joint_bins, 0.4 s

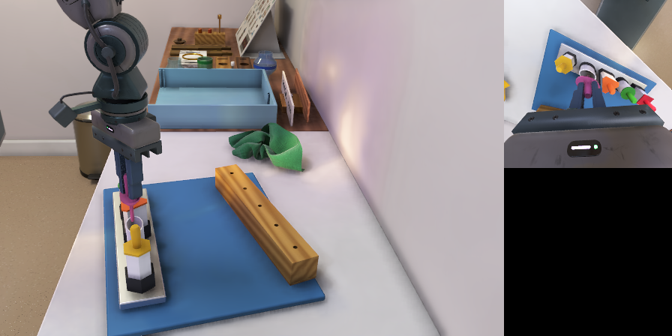R joints 30 26 8 128 -8 28 -47, 419 -149 168, -1 0 -100, -53 85 1, 13. Torso joints 570. Base. Camera 427 -801 552, 24 84 -48, 97 -26 3

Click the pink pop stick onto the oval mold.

125 140 124 127 125 116 131 1 128 128 128 128
